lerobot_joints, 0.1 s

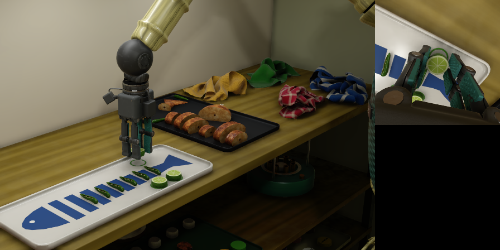R joints 128 8 31 100 -44 -44 71, 745 -32 51, 0 0 -100, -37 -93 0, 36. Torso joints 609. Base. Camera 353 1330 656, 18 -92 -36, -98 -19 0
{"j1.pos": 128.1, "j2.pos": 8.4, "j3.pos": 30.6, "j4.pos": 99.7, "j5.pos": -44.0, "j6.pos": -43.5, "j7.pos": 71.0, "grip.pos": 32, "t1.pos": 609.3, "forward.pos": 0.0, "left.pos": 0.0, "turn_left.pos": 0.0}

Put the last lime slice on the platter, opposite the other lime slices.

{"j1.pos": 127.1, "j2.pos": 7.9, "j3.pos": 30.0, "j4.pos": 99.5, "j5.pos": -44.3, "j6.pos": -42.4, "j7.pos": 71.1, "grip.pos": 29, "t1.pos": 609.3, "forward.pos": 0.0, "left.pos": 0.0, "turn_left.pos": 0.0}
